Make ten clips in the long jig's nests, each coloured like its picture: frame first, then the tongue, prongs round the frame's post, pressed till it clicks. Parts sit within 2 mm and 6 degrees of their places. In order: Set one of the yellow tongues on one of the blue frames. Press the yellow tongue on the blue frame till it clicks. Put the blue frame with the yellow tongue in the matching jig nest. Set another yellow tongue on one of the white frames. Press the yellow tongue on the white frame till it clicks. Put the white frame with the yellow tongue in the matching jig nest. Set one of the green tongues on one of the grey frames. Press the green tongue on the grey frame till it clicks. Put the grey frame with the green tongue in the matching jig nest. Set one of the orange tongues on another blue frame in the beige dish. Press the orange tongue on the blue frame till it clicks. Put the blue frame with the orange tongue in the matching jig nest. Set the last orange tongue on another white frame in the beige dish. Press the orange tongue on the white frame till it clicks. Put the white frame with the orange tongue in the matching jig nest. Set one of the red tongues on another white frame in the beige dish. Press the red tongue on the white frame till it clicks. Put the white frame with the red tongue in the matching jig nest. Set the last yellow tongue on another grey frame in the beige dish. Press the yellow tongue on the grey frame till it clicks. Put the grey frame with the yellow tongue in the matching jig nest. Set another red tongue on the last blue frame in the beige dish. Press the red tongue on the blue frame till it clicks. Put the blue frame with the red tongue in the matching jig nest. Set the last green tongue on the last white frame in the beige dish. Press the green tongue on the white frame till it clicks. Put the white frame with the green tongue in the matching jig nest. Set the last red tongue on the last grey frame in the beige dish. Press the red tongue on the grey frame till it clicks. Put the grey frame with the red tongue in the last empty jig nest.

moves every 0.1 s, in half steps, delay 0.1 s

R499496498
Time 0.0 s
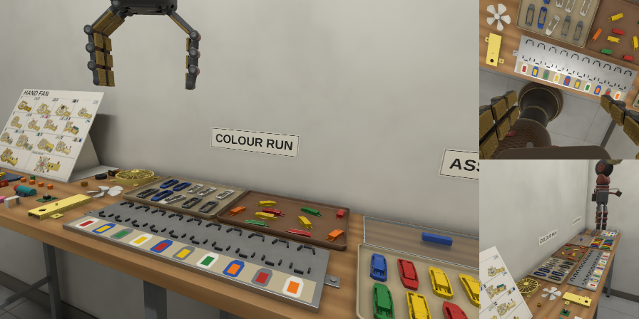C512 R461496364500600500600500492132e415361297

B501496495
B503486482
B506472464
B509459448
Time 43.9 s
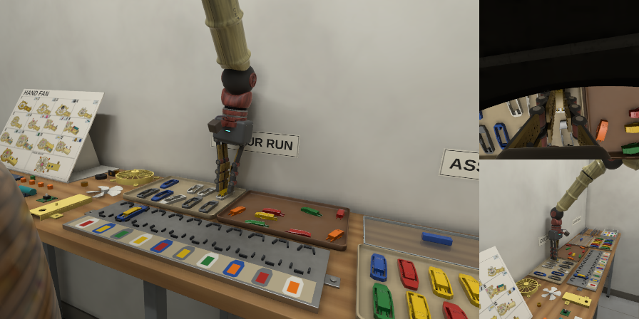C512 R494556424492600504587509451013e470413351

R505500494
R505500494
hold
hold
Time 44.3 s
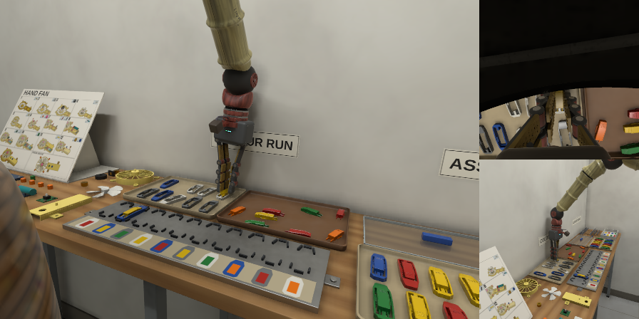C512 R495556423492600504587509451013e470413351

hold
R501498494
R499498496500500500510
R499498496500500500505
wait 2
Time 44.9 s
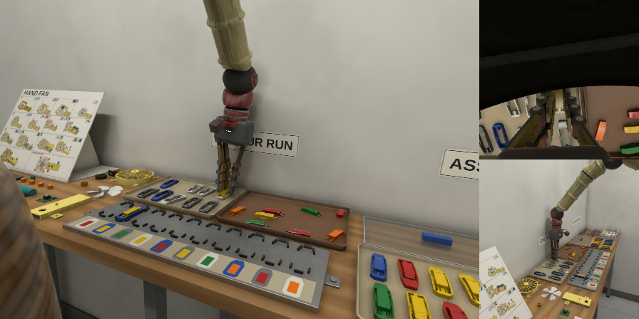C512 R495556423492600504586509451013e470413351

hold
hold
R500494497
R500490497
R500488497
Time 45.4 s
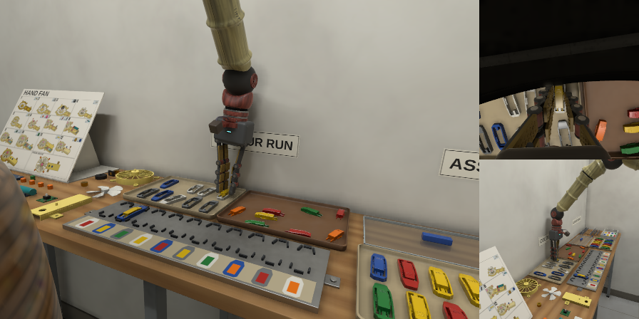C512 R494556423492600504587509451019e470413351

R500488500499502498500
R500492500498502497500
hold
hold
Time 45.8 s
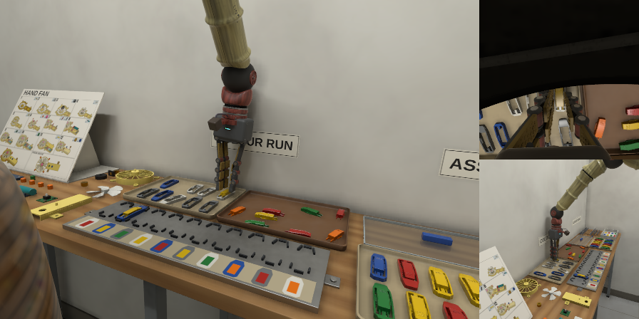C512 R494554423494600503586507450019e469412351

hold
R500496497500500500488
hold
hold
hold
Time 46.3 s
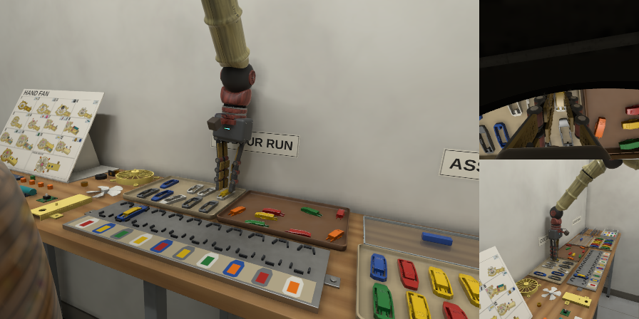C512 R494554423494600503586507450019e469412351

hold
hold
hold
hold
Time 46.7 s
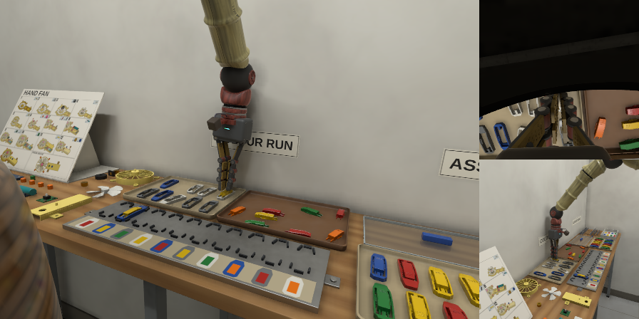C512 R494554423494600503586507450003e469412351

R500500497
R500504497
R499510496
R496512495
R494518492
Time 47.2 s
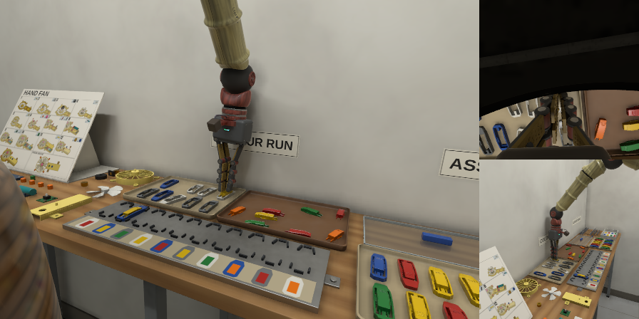C512 R494555424494600503586507450003e469413352

R494524489
R493530488
R494536485
R494540485
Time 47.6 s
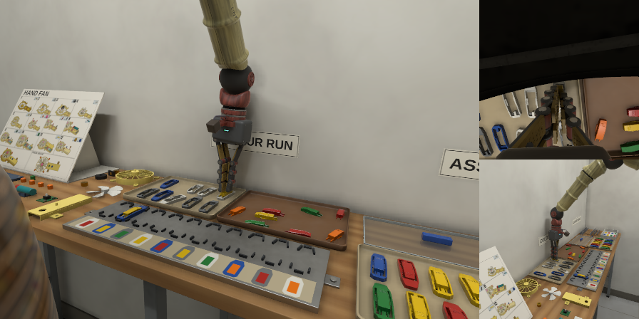C512 R494556423495600504586506450000e469414352

R492542483
R494540482
R494542482
R496542481
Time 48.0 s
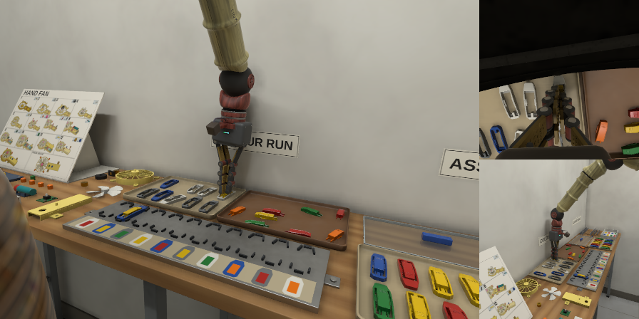C512 R494557423495600505586507450000e469414352

hold
hold
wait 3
R495532484
R496522488
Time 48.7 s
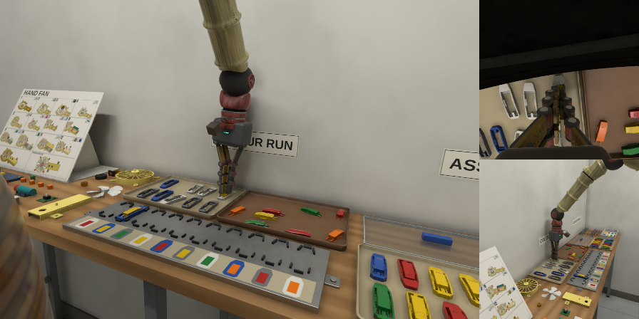C512 R494557423495600505586507450000e470414352

R497512492
R498504494497500500527
R499496496495500494500
R502488496494500489500
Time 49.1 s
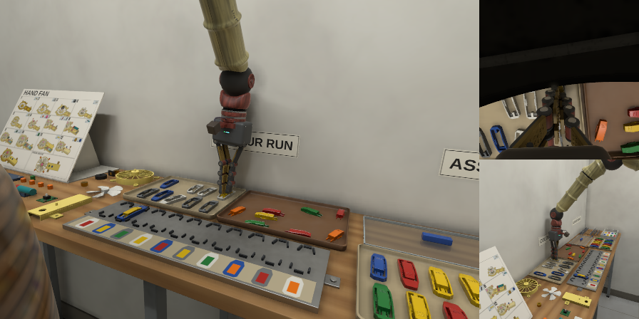C512 R494556423496600502586504450000e469414352

R502486496496500491500
R502490496
R502498496
R500506497
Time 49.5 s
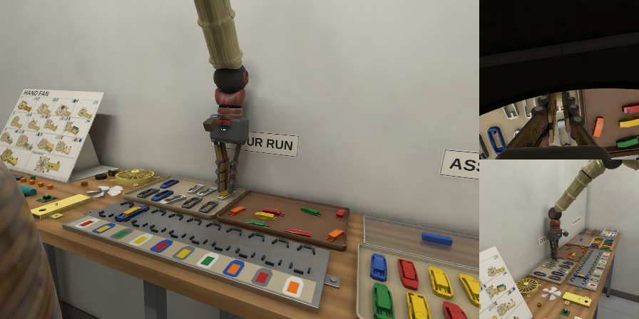C512 R495555423500600500586500450017e467413353

R500508497
R499508498
hold
hold
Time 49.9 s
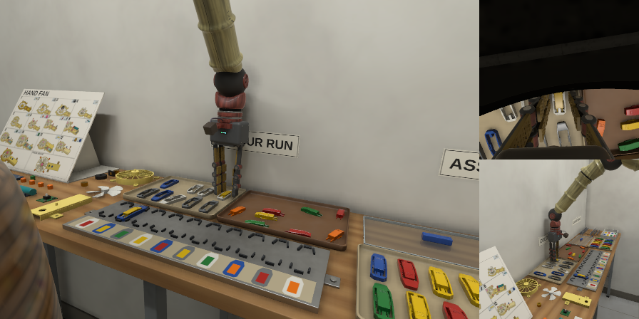C512 R494558423500600500586500450033e467414353

R500496497500500500484
hold
hold
hold
hold
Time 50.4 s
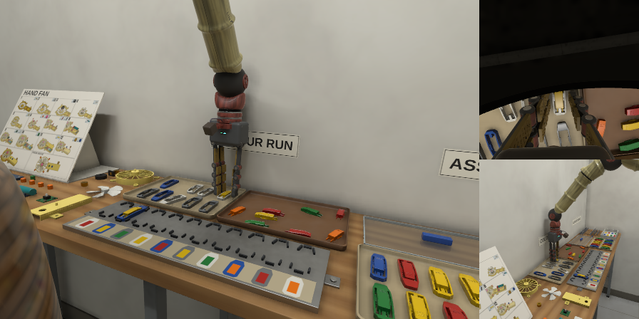C512 R494557423500600500586500450031e467414353

hold
hold
hold
hold
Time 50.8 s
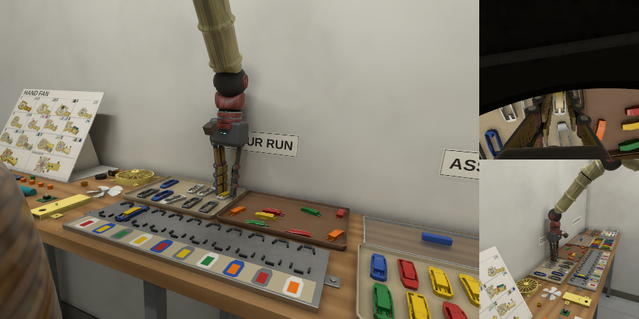C512 R494557423500600500586500450023e467414353

R500496497500500500490
hold
hold
hold
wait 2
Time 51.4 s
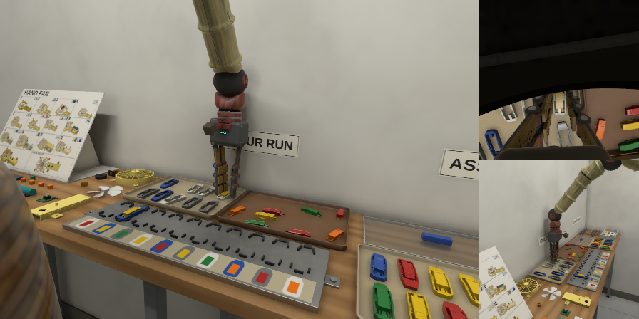C512 R494557423500600500586500450022e467414353

hold
R503478498
R501460494
R492458483
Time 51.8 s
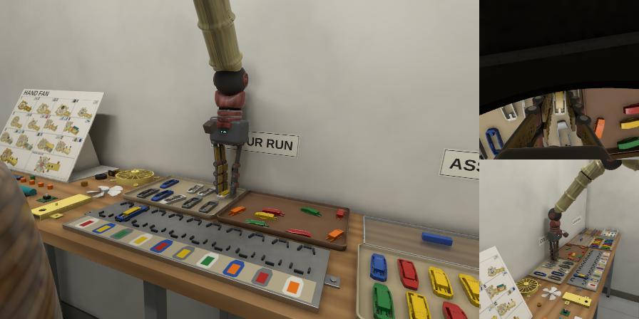C512 R495554423500600500586500450022e467412352

R478472464498498501500
R466480441497496502500
R454480422495494504500
R444484405495494504500
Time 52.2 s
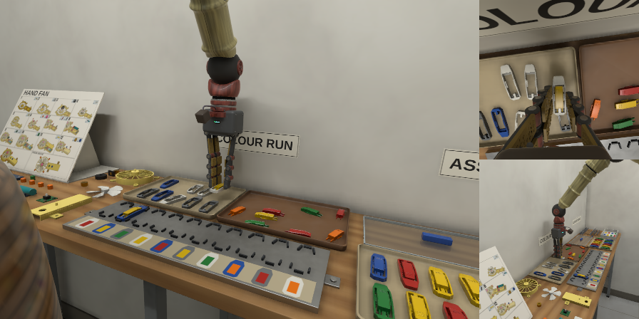C512 R488549413499600498588500452022e463403346

R439488396494494502500
R437496392494494502500
R438502397492492503500
R444508405494494505500
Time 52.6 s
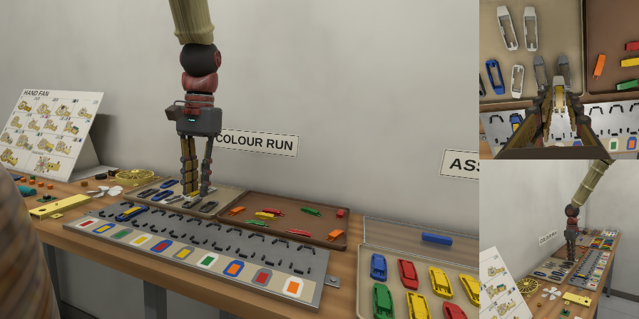C512 R476548394499600496590499455022e459395340

R452510416495494504500
R464512435495496504500
R475512456
R489506478
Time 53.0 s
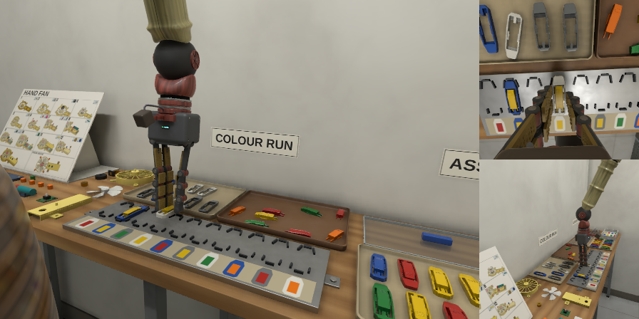C512 R466552378497600492591500459022e454391335

hold
hold
R500504497500498500500
R500510497
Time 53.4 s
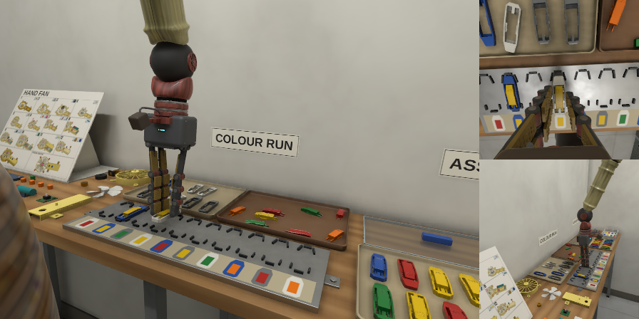C512 R466552377496600492591500459022e454391336

R500510497
R502506499
R502502499
R503500500502500499500
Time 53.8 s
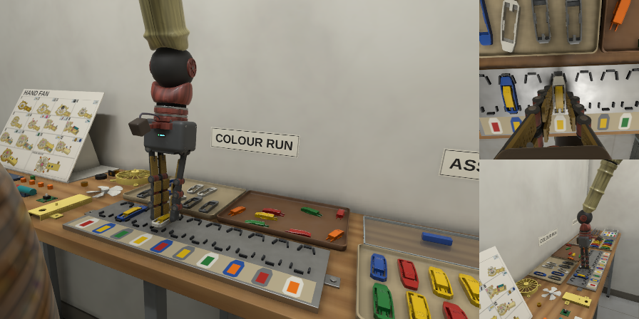C512 R465555377497600492591500460022e454393337

R501498502504502499500
R501498502506504498500
R500498500506502498500
R500498497506500498500
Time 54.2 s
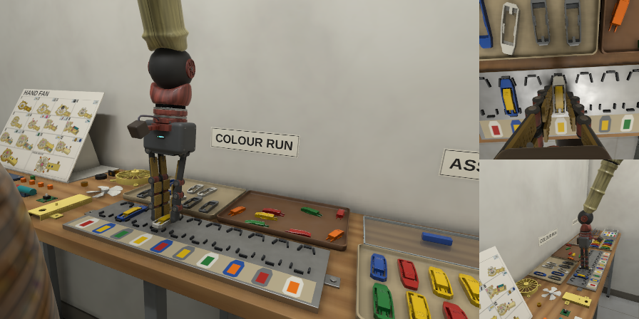C512 R466555377498600495591500458022e454393336

R500498497506498498500
R502500499503496498500
R502498499502496499500
R503498498502496499500
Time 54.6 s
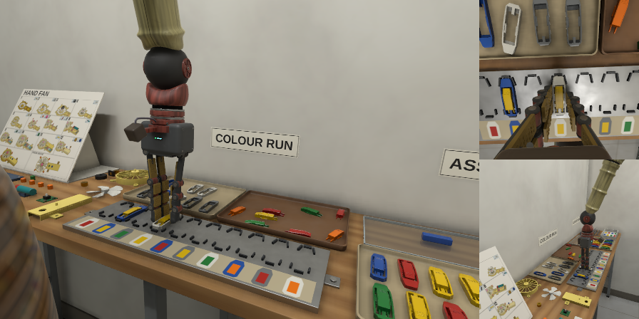C512 R466555377499600497592500460022e454392336

R500498497
R500500497504502499500
R500502497
hold
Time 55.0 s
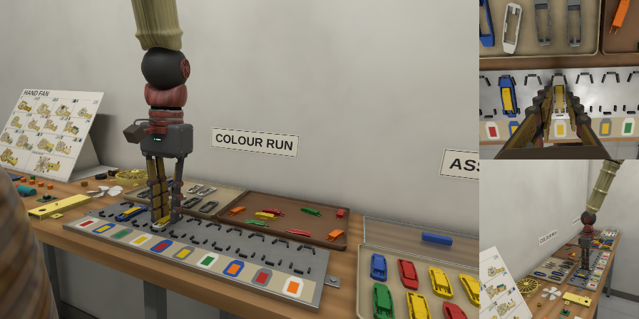C512 R466556377500600500592500460022e453392335

R500498497
hold
R500498497502500499500
hold
hold
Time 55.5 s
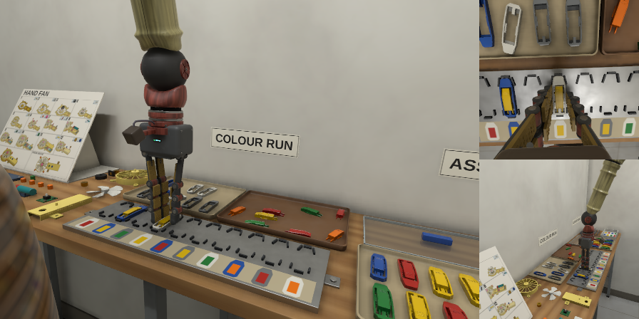C512 R465556377500600500592500460022e453392335

R500498497500500500510
R500498497500500500509
hold
hold
hold
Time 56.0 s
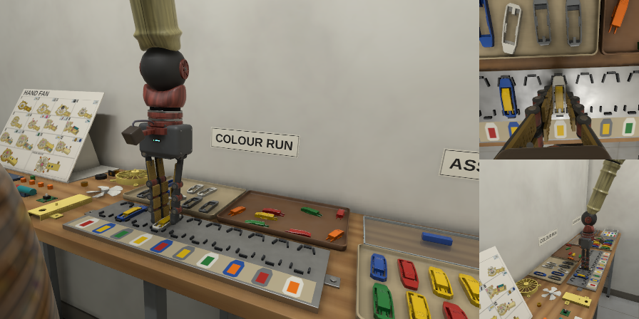C512 R465556377500600500592500460023e453392335

hold
R502494499
R502478499
R504462499500500500493
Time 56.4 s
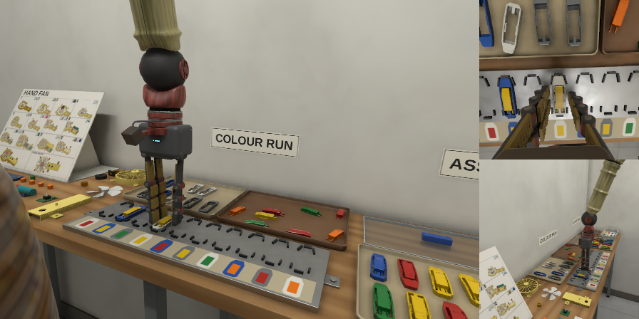C512 R465556377500600500592500460031e453392335

R520462503500492500500
R538474507500482500500
R568484517500472500500
R591488524498462501500
